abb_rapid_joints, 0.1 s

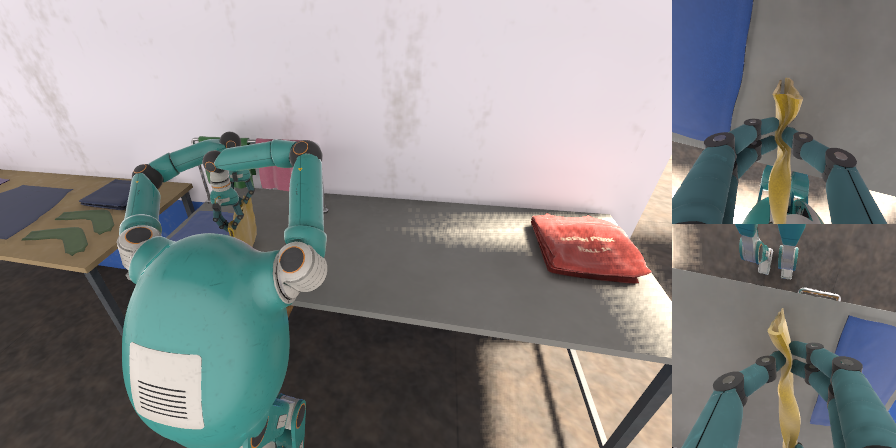R joints 144 26 -85 93 121 -81 -8, 346 125 1030, 0 0 -100, -23 97 0, 1, tips 0 -6 145, 12 13 147, -12 12 147. L joints 114 62 -66 93 -78 102 -17, 519 168 1028, 0 1 -100, 24 -97 -1, 2, tips 0 6 145, 12 -13 146, -12 -13 146. Torso joints 414. Base. Camera -531 -502 1683, 80 23 -55, 24 -97 -6
T_ROB_R: MoveAbsJ [143.9,25.8,-85.1,93.5,121.4,-80.9,-8.3], vmax, fine, tool0;
T_ROB_R: g_MoveTo 0.9;
T_ROB_R: Set_thumb [0.0,-5.7,145.5];
T_ROB_R: Set_index [11.5,12.9,146.6];
T_ROB_R: Set_middle [-11.5,11.8,146.8];
T_ROB_L: MoveAbsJ [114.4,61.9,-66.1,93.2,-77.6,102.5,-17.3], vmax, fine, tool0;
T_ROB_L: g_MoveTo 1.9;
T_ROB_L: Set_thumb [0.0,5.9,144.7];
T_ROB_L: Set_index [11.5,-12.9,145.8];
T_ROB_L: Set_middle [-11.5,-13.2,146.1];
Set_torso [414.0];
Set_base [0.0,0.0,0.0];

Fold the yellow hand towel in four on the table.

T_ROB_R: MoveAbsJ [146.1,24.3,-86.6,92.4,123.3,-79.4,-2.9], vmax, fine, tool0;
T_ROB_R: g_MoveTo 0.0;
T_ROB_R: Set_thumb [0.0,7.8,138.5];
T_ROB_R: Set_index [11.5,1.9,142.1];
T_ROB_R: Set_middle [-11.5,0.9,141.9];
T_ROB_L: MoveAbsJ [114.5,61.3,-65.6,93.9,-77.6,102.7,-21.4], vmax, fine, tool0;
T_ROB_L: g_MoveTo 0.0;
T_ROB_L: Set_thumb [0.0,-5.4,139.1];
T_ROB_L: Set_index [11.5,-4.0,142.4];
T_ROB_L: Set_middle [-11.5,-4.6,142.7];
Set_base [-0.2,0.1,0.0];
